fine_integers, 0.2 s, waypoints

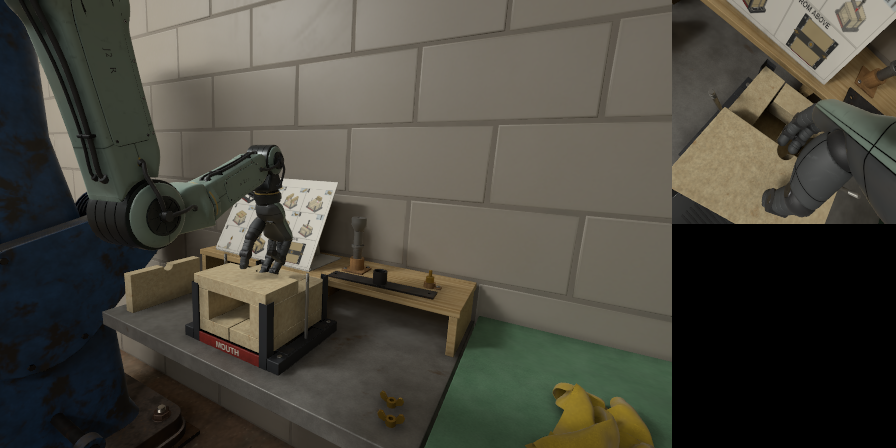R 451 194 965, -48 -13 -87, 84 23 -50, 65, tips 19 13 148, 31 98 149, 8 98 149, -13 49 80. Base. Camera 27 -512 1222, 69 70 -17, 72 -70 4
45147,19401,96495,-16803,-21975,5872,6549,1916,1345,14835,3115,9847,14936,797,9760,14941,-1327,4853,7961,0,0,0

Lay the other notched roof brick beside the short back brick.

45221,19411,96971,-16871,-22063,5735,6075,1915,1745,14834,3114,9447,14936,797,9407,14941,-1330,4853,7951,4,0,3
